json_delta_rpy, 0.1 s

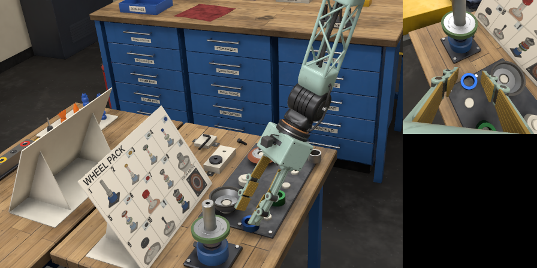R 723 368 61, 34 45 -82, 80 -60 0, 64. Camera 239 1397 977, 44 -74 -50, -88 -46 -9

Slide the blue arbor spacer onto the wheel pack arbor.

{"arm": {"position": {"x": 0.0, "y": 0.1, "z": -5.5}, "rotation": {"roll": 0.1, "pitch": -0.2, "yaw": -0.2}}}
